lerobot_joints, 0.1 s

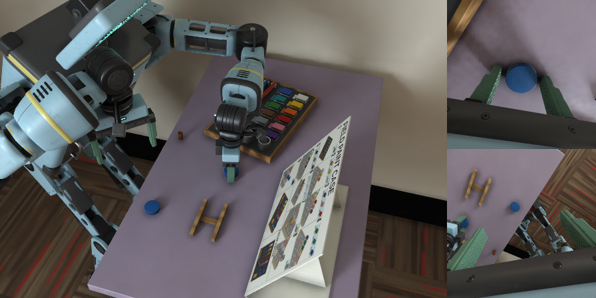R joints 155 44 -84 107 -56 109 -78, 404 -201 325, 0 0 -100, -52 -85 0, 110. L joints 118 30 -95 105 -94 85 -75, 484 107 13, 0 1 -100, 50 -87 -1, 59. Torso joints 356. Base. Camera 978 -692 1060, -38 59 -71, 84 54 -1
{"right_j1.pos": 155.0, "right_j2.pos": 43.9, "right_j3.pos": -84.4, "right_j4.pos": 107.4, "right_j5.pos": -56.0, "right_j6.pos": 109.1, "right_j7.pos": -78.0, "right_grip.pos": 100, "left_j1.pos": 118.5, "left_j2.pos": 30.1, "left_j3.pos": -95.3, "left_j4.pos": 104.8, "left_j5.pos": -93.6, "left_j6.pos": 84.7, "left_j7.pos": -75.0, "left_grip.pos": 53, "t1.pos": 356.3, "forward.pos": 0.0, "left.pos": 0.0, "turn_left.pos": 0.0}

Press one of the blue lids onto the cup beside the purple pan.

{"right_j1.pos": 155.0, "right_j2.pos": 43.9, "right_j3.pos": -84.4, "right_j4.pos": 107.4, "right_j5.pos": -56.0, "right_j6.pos": 109.1, "right_j7.pos": -78.0, "right_grip.pos": 100, "left_j1.pos": 118.5, "left_j2.pos": 30.2, "left_j3.pos": -95.2, "left_j4.pos": 105.0, "left_j5.pos": -93.6, "left_j6.pos": 84.8, "left_j7.pos": -75.0, "left_grip.pos": 53, "t1.pos": 356.3, "forward.pos": 0.0, "left.pos": 0.0, "turn_left.pos": 0.0}
